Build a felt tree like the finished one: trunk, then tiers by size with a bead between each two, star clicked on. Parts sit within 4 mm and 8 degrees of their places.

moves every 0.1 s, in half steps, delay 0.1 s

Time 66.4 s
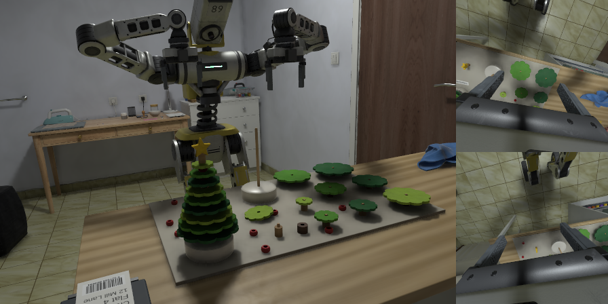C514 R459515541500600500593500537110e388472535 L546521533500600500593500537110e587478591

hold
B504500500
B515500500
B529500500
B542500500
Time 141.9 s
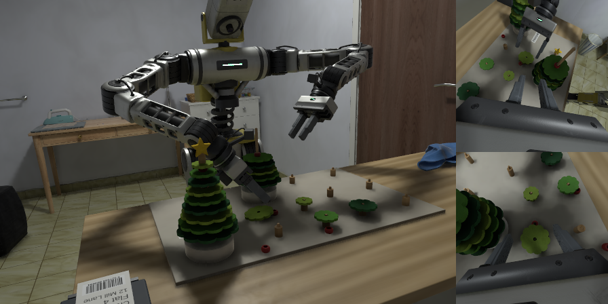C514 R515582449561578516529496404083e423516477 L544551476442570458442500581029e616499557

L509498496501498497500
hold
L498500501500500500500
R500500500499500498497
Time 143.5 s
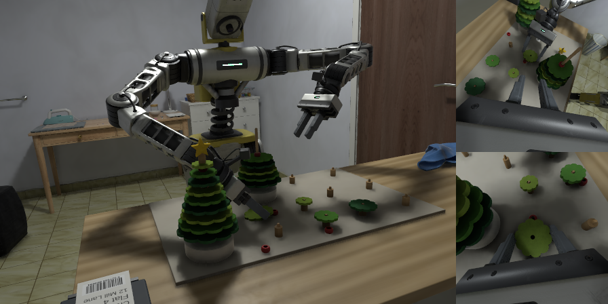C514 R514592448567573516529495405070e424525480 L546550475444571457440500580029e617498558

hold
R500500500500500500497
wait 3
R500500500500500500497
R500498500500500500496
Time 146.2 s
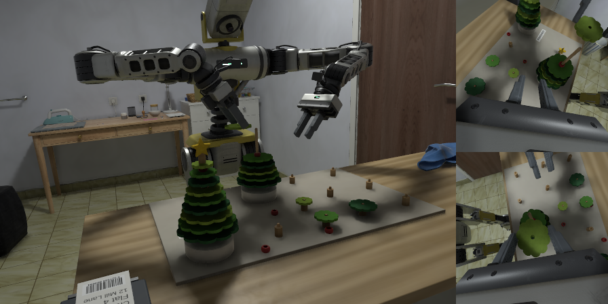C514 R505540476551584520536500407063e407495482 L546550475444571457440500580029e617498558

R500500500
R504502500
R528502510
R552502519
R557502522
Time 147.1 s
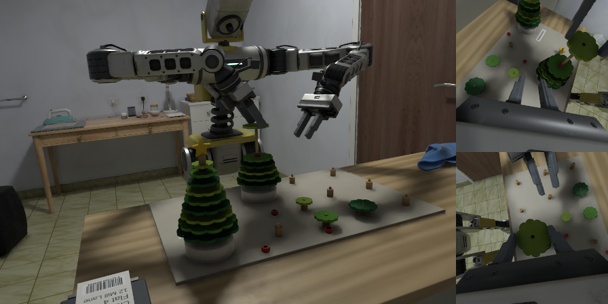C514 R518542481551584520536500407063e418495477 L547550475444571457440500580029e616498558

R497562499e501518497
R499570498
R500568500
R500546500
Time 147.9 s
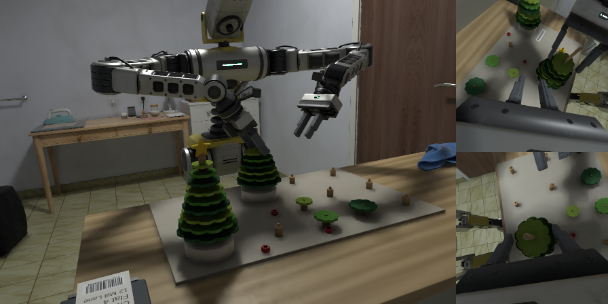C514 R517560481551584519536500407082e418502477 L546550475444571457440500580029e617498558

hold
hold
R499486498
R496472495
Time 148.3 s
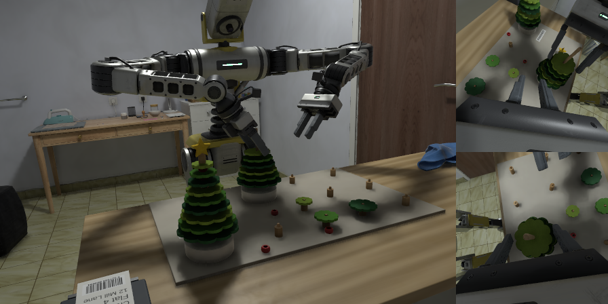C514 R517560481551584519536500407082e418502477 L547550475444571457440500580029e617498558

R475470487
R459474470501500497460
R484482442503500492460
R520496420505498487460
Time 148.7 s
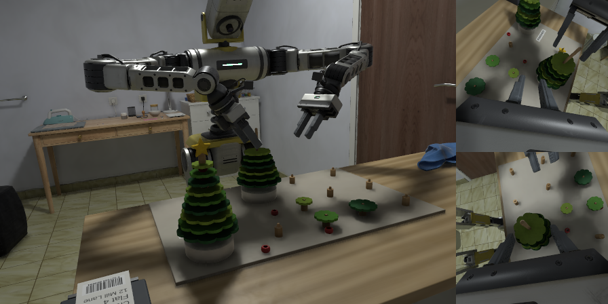C514 R512553476552583520535500406058e413500479 L546550476444571457440500580029e617498558

R538514416506498484486
R540532425506498484500
R530558444505498487500
R521582463504500490500e535546496
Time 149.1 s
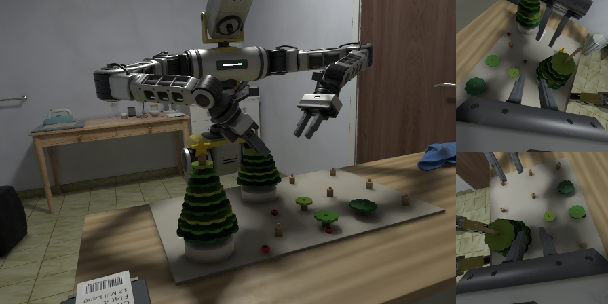C514 R520558459561575525537500407030e420506476 L546550475444571457440500580029e617498558

R515592474502500490500
R511590476501500493500
R512572471
R514550470499500498500
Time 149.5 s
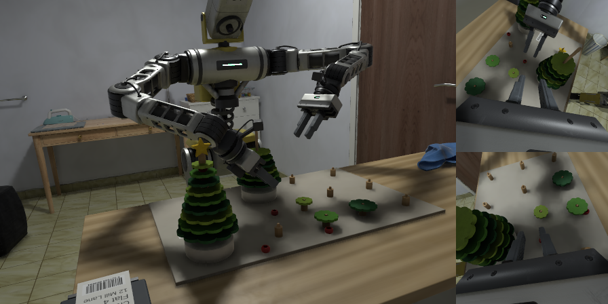C514 R523577452565571527538501407030e428518476 L546550475444571457440500580029e617498558

R509534481
R505522496
R501510502
hold
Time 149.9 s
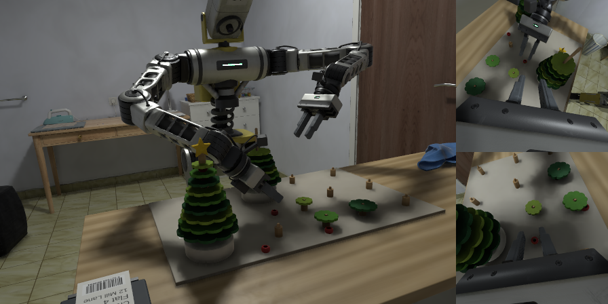C514 R525584449566571527538500407030e434523477 L546550475444571457440500580029e617498558

hold
hold
R500516500
R500532500
R500538500
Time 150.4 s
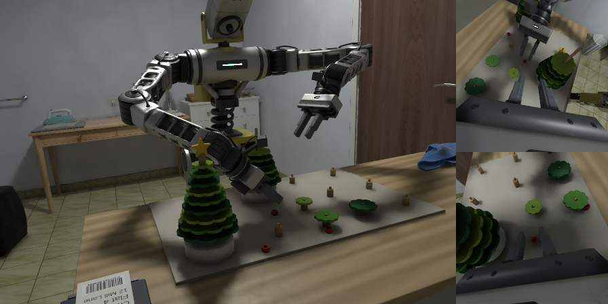C514 R525585449565571527538500407030e434524477 L546550475444571457440500580029e617498558

R499534498
R500526500
R502512499
R500504500
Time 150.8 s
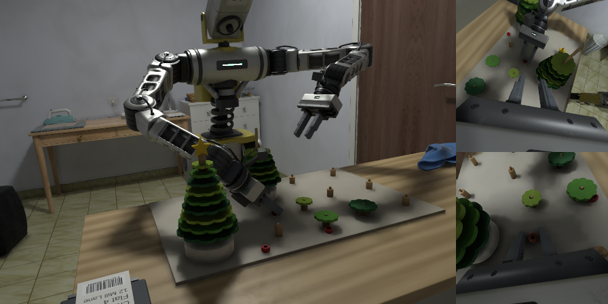C514 R525592449565571527538500407030e437528478 L546550475444571457440500580029e617498558

hold
R498500501500502500483
R500500500
hold
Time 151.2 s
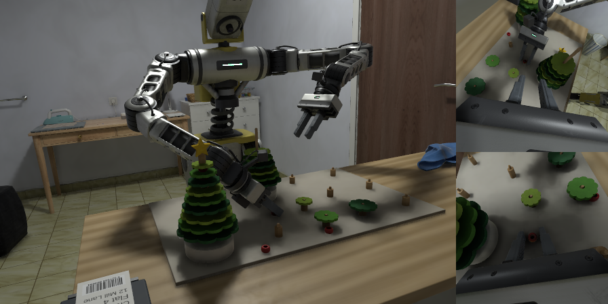C514 R525593449566571526537500407028e437528478 L546550475444571457440500580029e617498558

hold
hold
R500500500500500500494
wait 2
R500474500 L513514484500496500500
R499446503 L527528467500494500540
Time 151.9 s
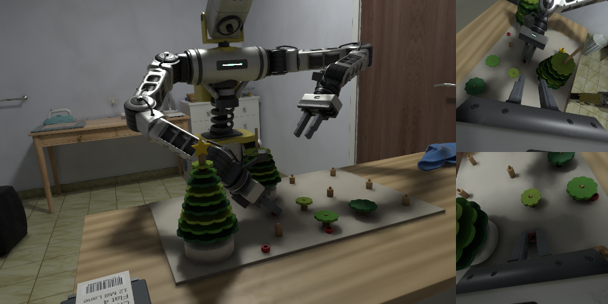C514 R525593449566571526537500407017e437528478 L546550475444571457440500580029e617498558

R493426514 L539540453500492500540
R488418527 L548548443500490500532
R483414536 L550552440500488500500
R481414543 L552552439500488500500
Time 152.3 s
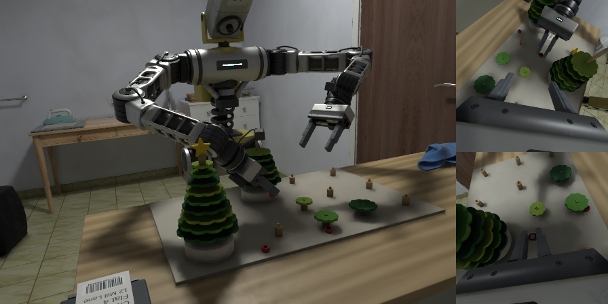C514 R523578452566571526537500407017e429520477 L554558466446571454435500576072e615503554

R480414545e453448502 L552552439500488500500
R480414545 L551552437499488498500
R478416546 L552554439499488498500
R478416546 L551552441500488500500
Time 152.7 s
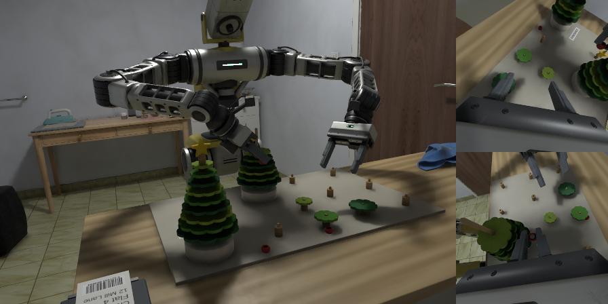C514 R519559462566571526537500407017e418509478 L566570452450571450429500570072e609512547

R480414545 L544542449498488501500
R480420545 L531532461
R479446548 L515524479499496498500
R479472544 L501518493
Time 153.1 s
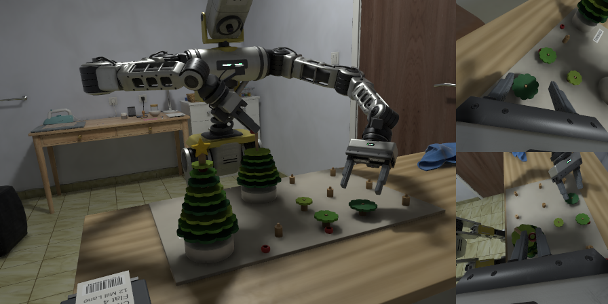C514 R514541472566571526537500407017e409501481 L575579441454570446424500565072e601520540

R490496528 L499512498
R501510513
R504512505
hold
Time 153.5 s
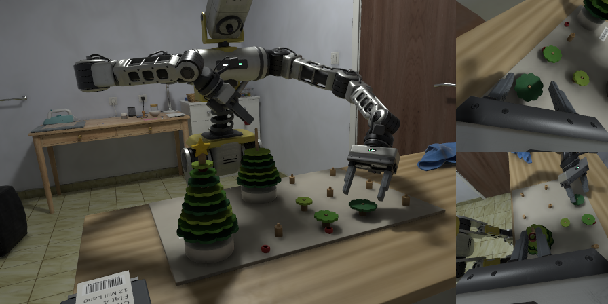C514 R512538479566571526537500407017e406500483 L575582440455571446423500564072e599521539

hold
hold
R512502503500498500508 L500508500500500500497
R525504507 L500518500500500500496
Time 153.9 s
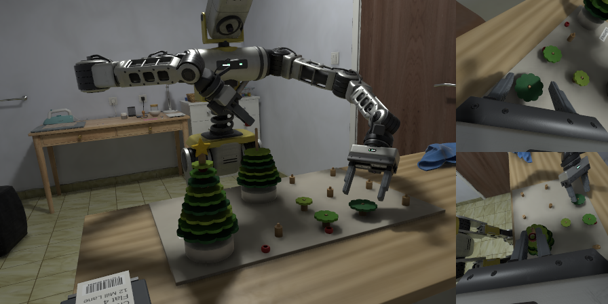C514 R512539479566571526537500407017e406500483 L575582440455571446423500564072e599521539

R527504508 L500524500
R521504508 L500524500500498500497
R511510506 L498522501
R503522503 L500518500500500500497
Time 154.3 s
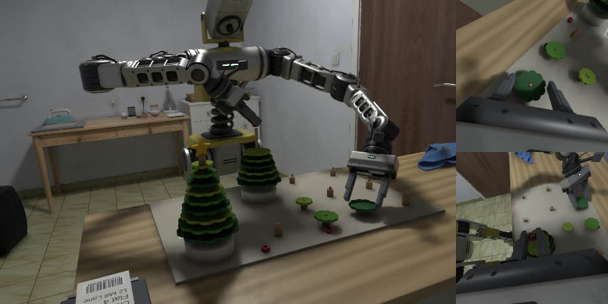C514 R517540481566571527538500407018e410501480 L575587440455571446423500564065e597524538

R500538500e500506500
R500554500 L500502500500500500497
R500562500 L500500500
R500562500
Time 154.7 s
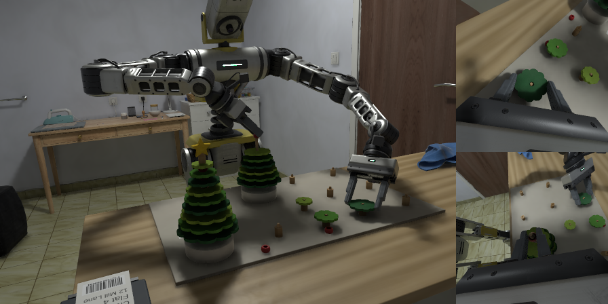C514 R517549481566571527538500407018e411503480 L575589440455571446423500564060e596525538

R499542498 L500500500500500500497
R499520498500502500512
R500506500 L500498500
L500494500500500500497
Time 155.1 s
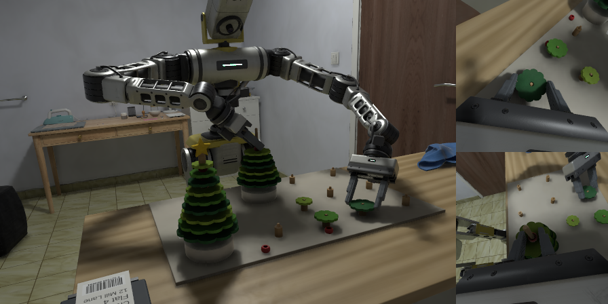C514 R517557481566570526537500407030e411507480 L575589440455571445423500564058e596525538

L500488500500500500496
L498480501
R500490500 L492464506500502500500
R496480500 L484450513500506500500e529462516
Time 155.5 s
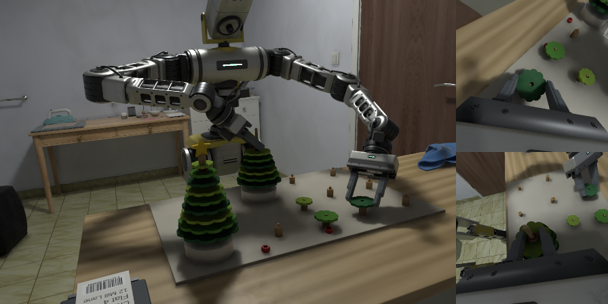C514 R517557481566571526537500407030e411507480 L575586440455571446423500564055e598524538

R479478492 L467444534500512500500e538454523
R458480483500502500500 L445442549500516500500
R436484473500510500500 L435442558500518500500
R422488466500518500500 L434442560500520500497
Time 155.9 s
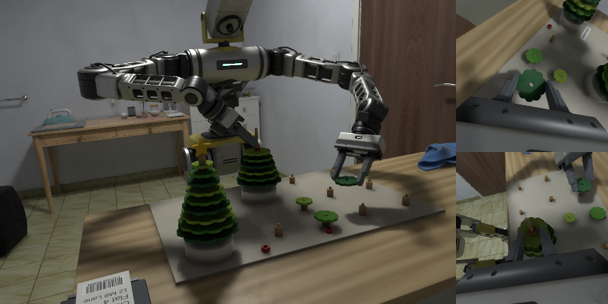C514 R511553478566571525536500407030e407505482 L566573449450571450429500571055e605515543

R419492463500524500500 L434444560500522500508
R421494462500526500500 L434444559501522502500
R432494468500524500500 L434444559503520501500
R449496476500518500500 L435444558502520499500
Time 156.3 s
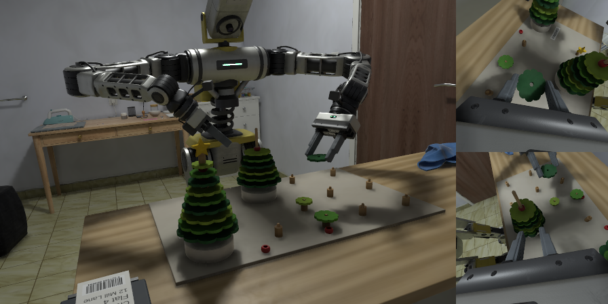C514 R493551470570570513518500402030e392503494 L552561462443571458441500581054e611507549

R473498488 L436444560500520500500
L436442560501520502500
L435442558501520502500
Re501500497 L437446557500520500500e499468498
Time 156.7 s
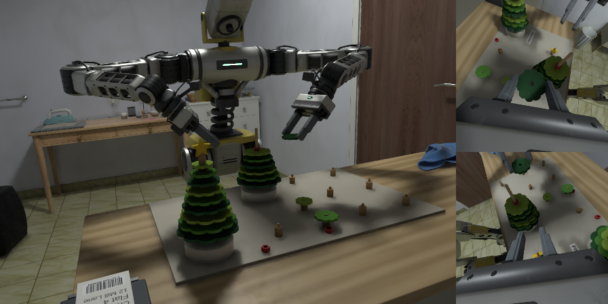C514 R488550468570570509513500401030e388502499 L537548475437571467454500589054e613500551

L447454549500518500500e499472498
L459466537500512500500e495482493
L475488517501506502500e494494492
L486508504e494500492
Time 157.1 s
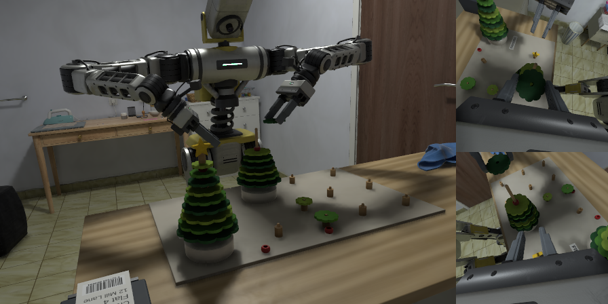C514 R489550468570570509513500401030e388501498 L527539484434571474464501593054e613494551

L495510498e498506496
Le500500500
hold
L500500500
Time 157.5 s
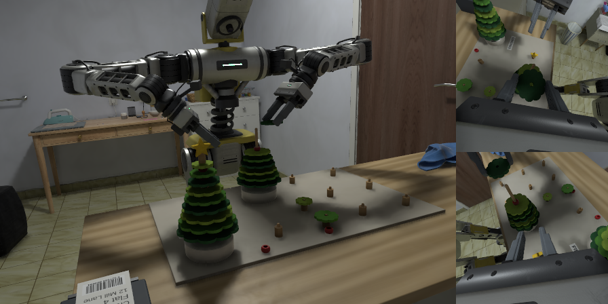C514 R489550468570571509513500401030e388502498 L526541484434571475464500593054e612494550

hold
hold
L474502489
L450502480
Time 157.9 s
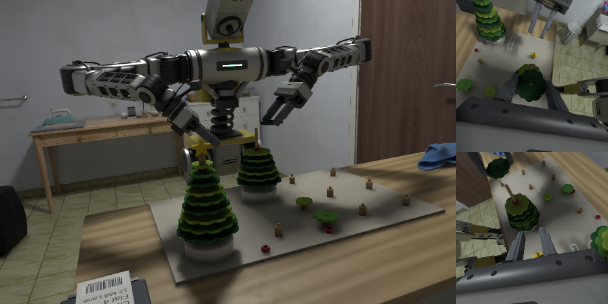C514 R489550468570571509513500401030e388502498 L525541484434570475464500593054e612494550

L445502478
L454504483
L475510491
L492520497
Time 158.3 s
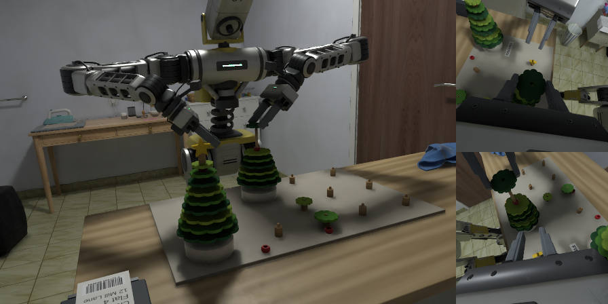C514 R488550468570571509513500401030e388502498 L514541480434571475464500593054e606493541

L500534500
L501548502
L498554501
L501550502499502498508
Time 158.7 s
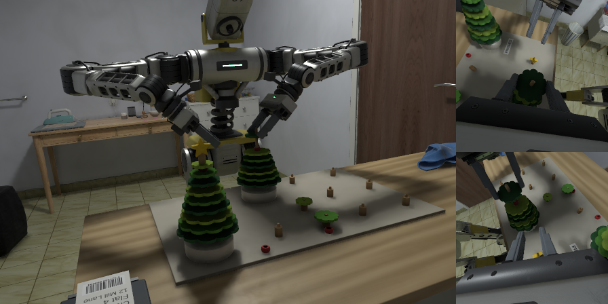C514 R489550468570570509513500401030e388502498 L514550480434571475464500593057e605497539

L500534500499500498508
L500518500500500500514
L500506500
hold
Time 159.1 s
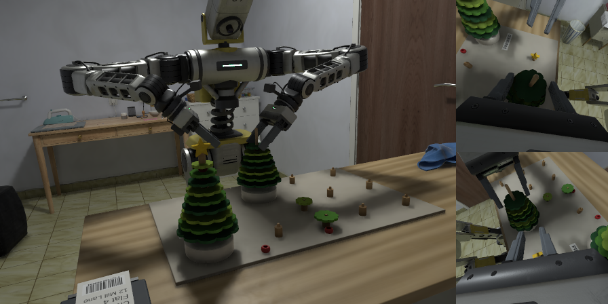C514 R488550468570570509513500401030e388502498 L514556480434571475465500594072e604501539

hold
R507506491505510507500 L500488500
R518510481507518512500 L504474500
R526512474510522518500 L525472507
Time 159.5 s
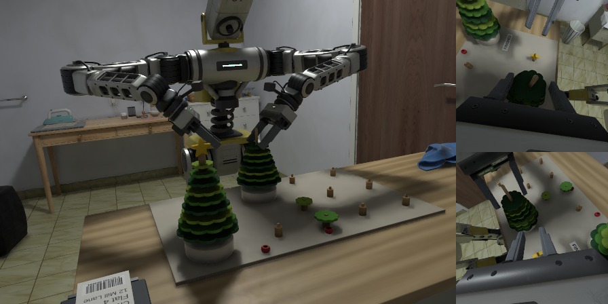C514 R490551466568573507508503400030e389502498 L514554480434571475465500594072e604500539

R529516470512526519500 L547476515500498500500
R528518469512530519500 L571484505500488500500
R528516469512532519500 L587494491500480500460
R528516469510532519500 L593500478500474500460e533494551
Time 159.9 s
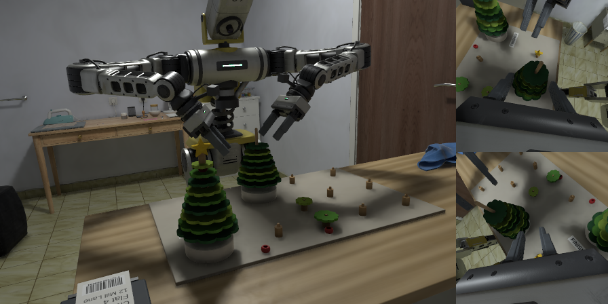C514 R496554460559581501487511402030e397502489 L526550481436571471459500591072e610498546

R529516466508532518500 L589502473500472500463e522492543
R529516466505534517500 L575502477500474500500e516494532
R528516469505534517500 L556502483500480500500
R529514466503534516500 L531500491500490500500
